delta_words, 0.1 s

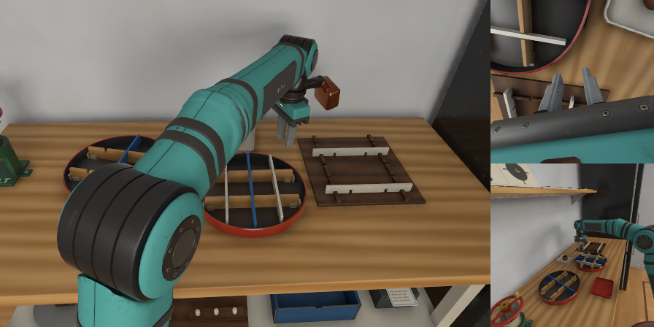R 118 514 733, -1 100 0, -44 0 90, 30. Camera 1475, 1 63 77, 100 -2 0

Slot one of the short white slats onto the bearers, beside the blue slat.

R right 65 down 2 away 9 cw 8
